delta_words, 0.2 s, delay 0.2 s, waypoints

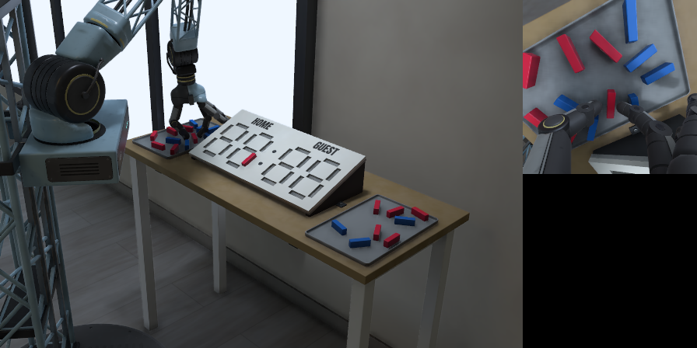R -221 787 1983, 8 100 3, 96 -9 27, 24, tips 0 -25 176, 30 124 157, 0 22 178, -30 125 157. Base. Camera 822, 0 43 90, 100 -1 0

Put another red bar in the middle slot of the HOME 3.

R down 2 away 1 tipaway 0 close 14t500506500i500500500m500491500r500500500 B500500501
